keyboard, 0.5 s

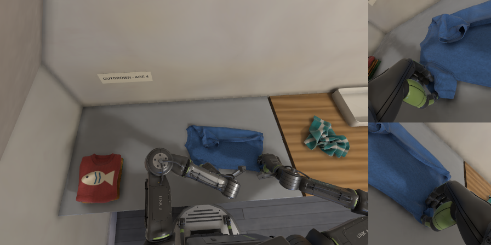R 398 902 222, -1 100 -2, 0 2 100, 26, tips 15 26 124, 21 67 125, 4 67 125, -12 67 122, -28 69 109. L 124 904 184, 0 100 2, 64 1 -77, 27, tips 15 -26 124, 21 -67 126, 4 -68 125, -13 -68 122, -27 -69 109. Base. Camera 920, 0 89 46, 100 0 0

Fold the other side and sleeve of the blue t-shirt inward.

R> w5 x16 thumb 0 6 0 index 0 -7 0 middle 0 -6 0 ring 0 -8 0 little 0 -8 0 L> a3 w4 x15 thumb 0 -3 0 index 0 7 0 middle 0 5 0 ring 0 7 0 little 0 7 0
